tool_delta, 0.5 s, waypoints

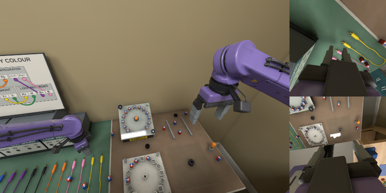R 222 312 275, 0 100 -1, 98 0 20, 94. L -302 586 290, 0 100 0, 59 0 -81, 31. Base. Camera 652, 0 62 78, 100 0 0

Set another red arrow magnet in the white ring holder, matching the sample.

R497500499500501500500 L499503499500500500500 B403500500
